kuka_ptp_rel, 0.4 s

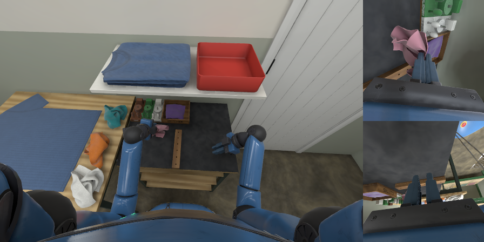R joints 12 2 110 41 -115 -85, 430 -157 90, 0 60 -80, -100 0 0, 15. L joints -2 -5 124 6 -73 -97, 536 178 138, 70 -12 -70, 69 -12 71, 3. Torso joints 619. Head 3 54. Camera 103 4 794, 58 3 -81, 5 -100 0

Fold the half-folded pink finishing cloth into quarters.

L: PTP_REL {A1 1.18, A2 -0.79, A3 -1.82, A4 1.10, A5 -1.19, A6 -2.20}
L: GRIP(0.0)
